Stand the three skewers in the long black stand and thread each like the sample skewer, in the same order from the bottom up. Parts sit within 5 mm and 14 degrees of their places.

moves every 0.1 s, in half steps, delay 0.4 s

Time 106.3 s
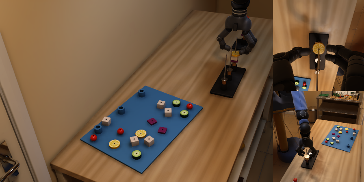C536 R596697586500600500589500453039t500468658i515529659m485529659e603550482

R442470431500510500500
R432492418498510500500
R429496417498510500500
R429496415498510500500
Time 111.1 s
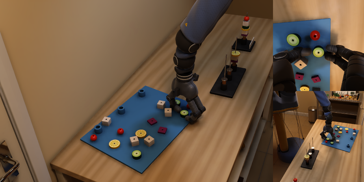C536 R531725512500600500570500428039t500469659i515530660m485530660e578543472

Rt500498500i500495500m500495500
Rt500500499i500500499m500499500
Rt500502498i500499499m500499499
Rt500504498
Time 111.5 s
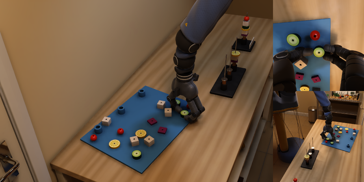C536 R531725512500600500570500428028t500473659i515524660m485524660e578543472

Rt500504499i500498500m500498499
hold
hold
R502492498i500497499m500497499
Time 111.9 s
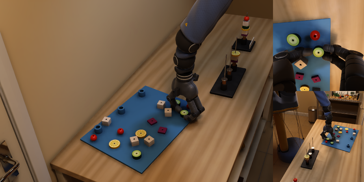C536 R531725512500600500570500428027t500473658i515522660m485522660e578543472

R502488498
R502482498
R504474499
R504464499
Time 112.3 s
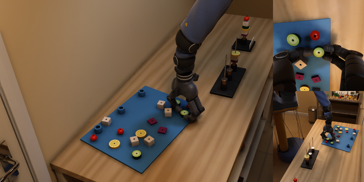C536 R531725512500600500570500428025t500474658i515522660m485522660e578543472

R504456499
R509444506500498500500e504474481
R518436517498496500500
R535432540498494500500
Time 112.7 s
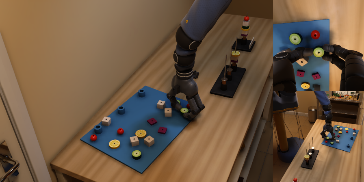C536 R531721512500600500570500428025t500474658i515521660m485522660e579541471

R556434560500492500500
R564436570500490500500
R564436572500488500500
R564436570500488500500
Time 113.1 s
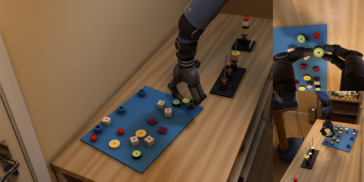C536 R533710514500600500571500430025t500474658i515521660m485522660e581533466

R564436570500488500500
R564434570502490498500e507494496
R566436570502490498500e504498499
R566440570500490500500e509504506
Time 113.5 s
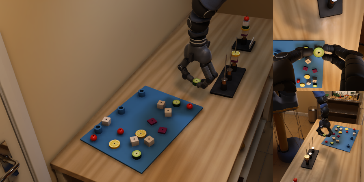C536 R546697529499600500576500435025t500474658i515521660m485522660e588527462

R566444572500488500500
R566454572500490500500
R564466570502492500500
R561480567502494500500
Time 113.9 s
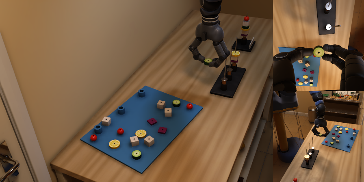C536 R560684545500600500581500442025t500474658i515521660m485522660e592523459

R559488565500496500500
R559494565500496500500
R561496565502494500500
R560496563
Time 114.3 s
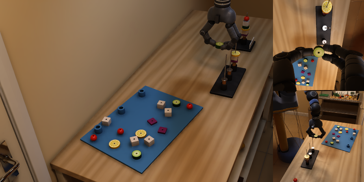C536 R573675560500600500585500448025t500474658i515521660m485522660e596524460

R558496563502496500500
R554500560502496500500
R548504551502496500500
R531510532
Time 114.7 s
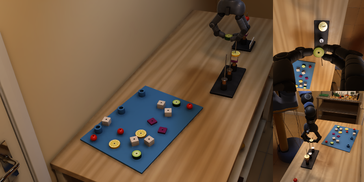C536 R585675575500600499587500451025t500474658i515521660m485522660e599530467

R515514511
R504508501
hold
hold
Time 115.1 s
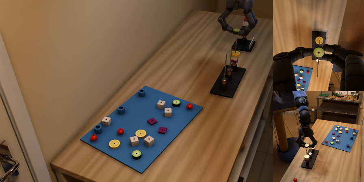C536 R596676587500600499588500453025t500474658i515521660m485522660e603538474

hold
hold
hold
R499496496
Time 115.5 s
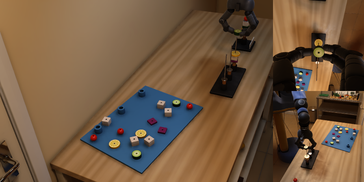C536 R597677588500600500588500453025t500474658i515521660m485522660e604540475

hold
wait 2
R499502496
R499508496t500502500i500497498
R499508494
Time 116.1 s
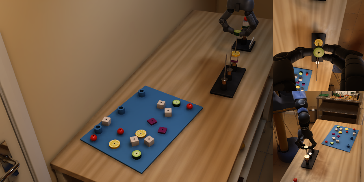C536 R597677588500600500588500453025t500474658i515521660m485522660e603540475

R499506494
R499506494
R501506494
R501506494
R499506494
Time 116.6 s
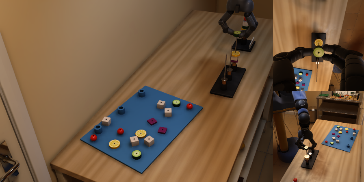C536 R596679587500600500588500453025t500474659i515521660m485522660e603541476

R502512498
R502518502
R502528502
R502538500
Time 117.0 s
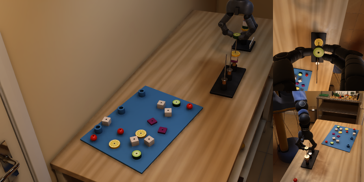C536 R596681586500600500588500453025t500474659i515521659m485521660e603541476

R502550498
R502560498
R502552498
R502536498
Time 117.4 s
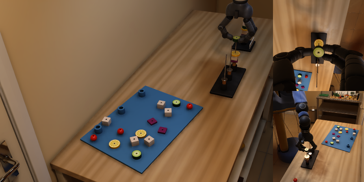C536 R596686587500600500588500453025t500474659i515521659m485521660e603544478

R502514498
hold
hold
hold
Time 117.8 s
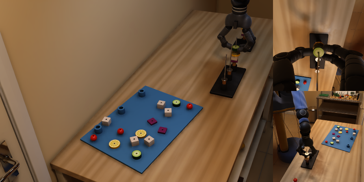C536 R596698587500600500588500453025t500474659i515521659m485521660e603550482

hold
R500500498t500502500i500499500m500499500
Rt500500499i500499500m500499500
R502498498t500498500i500502500m500502500
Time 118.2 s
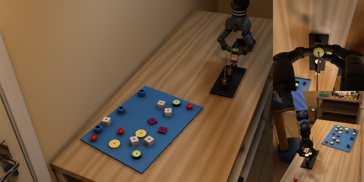C536 R596700587500600500588500453025t500474659i515521659m485521660e603551482

Rt500497500i500503500m500503500
Rt500496500i500504500m500505500
Rt500494500i500508500m500507500
Rt500497500m500506500
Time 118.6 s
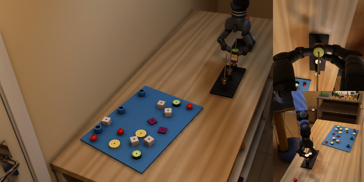C536 R596700587500600500588500453026t500473659i515521660m485522660e603552483

hold
R502494498t500499500i500501500m500501500
R502478498t500501500
R502458498t500502500
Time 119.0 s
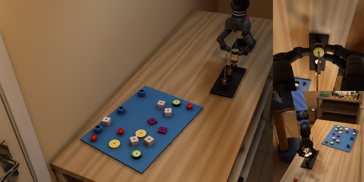C536 R596700587500600500588500453037t500468659i515527660m485527660e603552483

R502426498t500502500
R497404495
R481400479500496500500
R463416463498494500500
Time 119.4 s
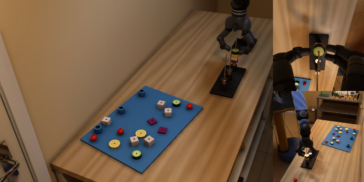C536 R596698587500600500588500453040t500468659i515530660m485530660e603551482

R441450443498490500500
R424480430498488500500
R417496426500486500500
R416498424500486500500
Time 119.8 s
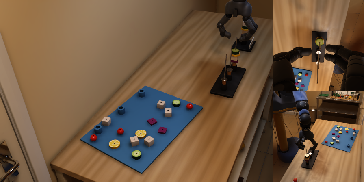C536 R593680584500600501589500455038t500469659i515530660m485530660e602541475

R418498423498488500500
R420500423498488500500
R420508423498486502500
R421518425500486502500
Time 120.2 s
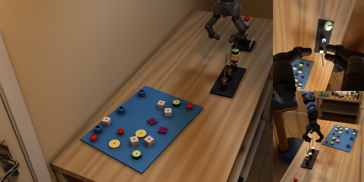C536 R580676572500600500592500462038t500469659i515530660m485530660e595530466

R423528426500486500500
R423536428498486500500
R426542430498486502500
R428546431498488502500
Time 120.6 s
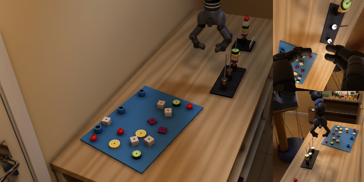C536 R559678554500600500596500472038t500469659i515530660m485530660e587524459

R428544431500488500500
R428544431500486500500
R428546430500486502500e448526505
R428546431498488502500
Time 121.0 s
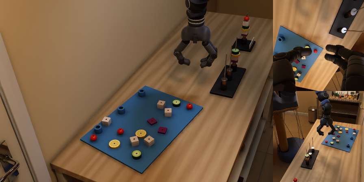C536 R543686539500600500598500482038t500469659i515530660m485530660e578523455

R436544438498490502500
R446544448500492502500e478536523
R461542461e500538537
R474538473e500538537
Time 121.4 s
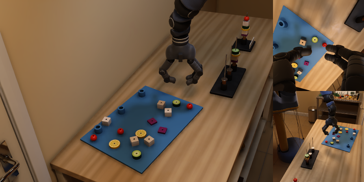C536 R527697525500600500600500491038t500469659i515530660m485530660e568526454

R486530484
R496524491
R501512496
R502502498
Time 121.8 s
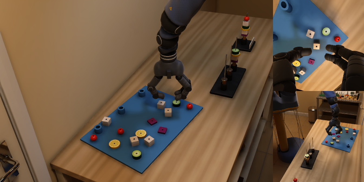C536 R516707516500600500600500496038t500469659i515530660m485530660e563531457

hold
hold
hold
hold
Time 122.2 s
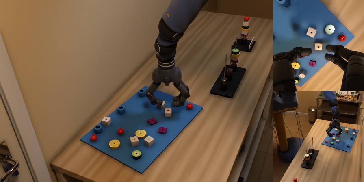C536 R515712514500600500600500496038t500469659i515530660m485530660e562535460

hold
R504496499
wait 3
R503516495500502500500
R503534495
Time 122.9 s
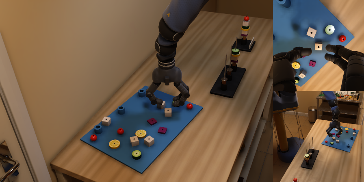C536 R515712514500600500600500496038t500469659i515530660m485530660e562535460

R503546495500502500500
R503544497500502500500
R503536497
R503522497
R502508498
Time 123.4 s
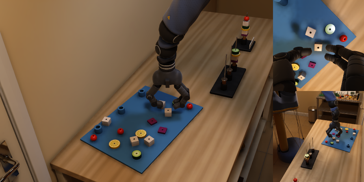C536 R515715514500600500600500495038t500469659i515530660m485530660e562537462

hold
R502496498
hold
Rt500504500i500496500m500496500
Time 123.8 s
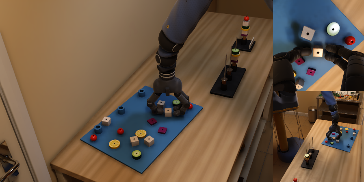C536 R515724514500600500600500494038t500469659i515530660m485530660e560543466

Rt500505500i500495500m500495500
Rm500495500
Rt500503500i500495500m500495500
Rt500502500i500495500m500495500
Rt500502500i500495500m500495500
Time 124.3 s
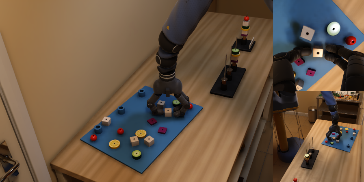C536 R515724514500600500600500494037t500470659i515529660m485529660e560543466

Rt500498500i500500501m500499500
Rt500500498i500500499
Rt500502498i500499499m500499499
hold
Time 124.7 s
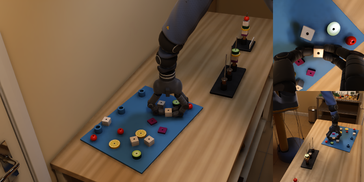C536 R515724514500600500600500494027t500474659i515523660m485523660e560543466

Rt500503500i500497500m500497499
Ri500497499
Rt500503500
Ri500497499m500497499
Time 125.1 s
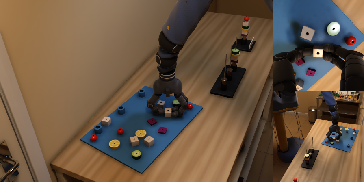C536 R515724514500600500600500494026t500474658i515522660m485522660e560543466

R502492500
R502488500t500503499
R502480498
R502474498
